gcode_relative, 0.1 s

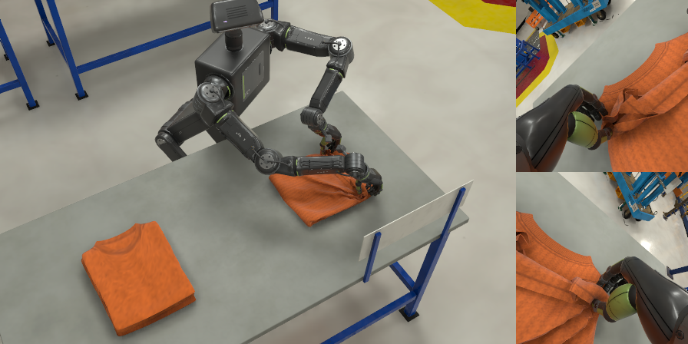R 638 -111 39, -6 -10 -99, 52 84 -12, 19, tips 15 30 124, 21 64 125, 4 64 125, -13 64 121, -28 66 110. L 437 2 38, -7 -10 -99, -56 -82 13, 20, tips 15 -29 124, 21 -64 125, 4 -64 125, -12 -64 121, -28 -66 109. Base. Camera 977 -1438 1721, -33 55 -77, 87 50 -1

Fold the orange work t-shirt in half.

T1 G91 G1 X0.4 Y1.2 Z-0.9 A0.5 B-0.4 C0.0 S28.0
T1 M100 (thumb) 0.0 1.3 -0.7
T1 M100 (little) 0.0 1.0 0.0
T2 G91 G1 X1.3 Y2.1 Z-0.4 A0.6 B-0.4 C-0.4 S26.9
